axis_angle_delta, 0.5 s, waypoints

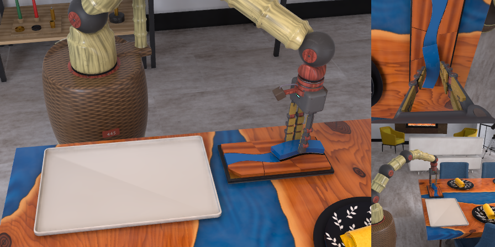R 693 409 845, 0 -1 -100, -100 7 0, 40. Base. Camera 1505 -245 1678, -73 30 -62, 37 93 1

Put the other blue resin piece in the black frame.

position: 0.1 0.3 -0.7; rotation: 0.60 -0.78 0.17 0.1; gripper: 2.7
base: 0.0 0.0 0.0
